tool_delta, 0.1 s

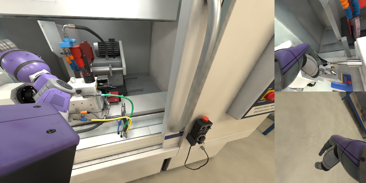R 331 818 -270, -32 88 -36, 90 39 16, 13, tips 14 27 125, 15 67 125, 6 43 74, -10 40 66. L -598 245 493, 0 100 1, 70 1 -72, 3, tips 15 -34 124, 16 -58 126, 6 -45 62, -11 -43 56. Base. Head 37 31. Camera 1457, 0 52 85, 100 0 0

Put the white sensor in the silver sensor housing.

R500500500500500500499t500501500i500499499m500500500r500500500 L500500511500500500498t501490497i502509497m500500500r500500500 B500500500
